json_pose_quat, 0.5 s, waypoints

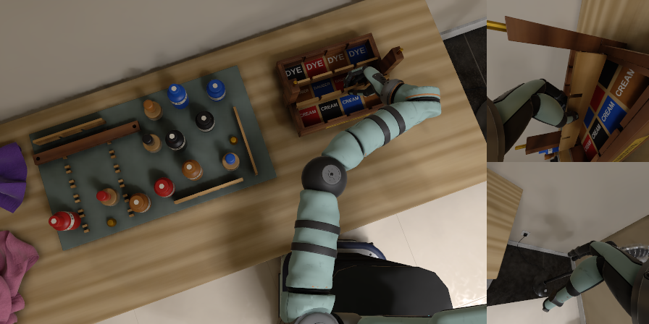R 418 -406 1052, 0 0 -100, 96 -30 0, 81, tips 13 -10 103, 18 89 104, 3 90 105. L 643 88 872, -12 56 -82, -95 -31 -7, 2, tips 12 -31 104, 18 -45 106, 4 -46 105. Base. Camera 315 356 1978, 12 0 -99, 1 -100 0
{"right": {"position": [0.418, -0.406, 1.052], "rotation": [0.002, -0.805, -0.593, 0.000], "gripper": 0.081, "thumb": [0.013, -0.010, 0.103], "index": [0.018, 0.089, 0.104], "middle": [0.003, 0.090, 0.105]}, "left": {"position": [0.643, 0.088, 0.872], "rotation": [0.204, -0.778, 0.551, 0.221], "gripper": 0.002, "thumb": [0.012, -0.031, 0.104], "index": [0.018, -0.045, 0.106], "middle": [0.004, -0.046, 0.105]}, "base": [0.000, 0.000, 0.000]}

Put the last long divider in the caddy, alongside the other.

{"right": {"position": [0.418, -0.405, 1.052]}, "left": {"position": [0.644, 0.087, 0.868], "rotation": [0.205, -0.778, 0.550, 0.222], "gripper": 0.000, "thumb": [0.014, -0.041, 0.101], "index": [0.017, -0.038, 0.103], "middle": [0.004, -0.042, 0.103]}}
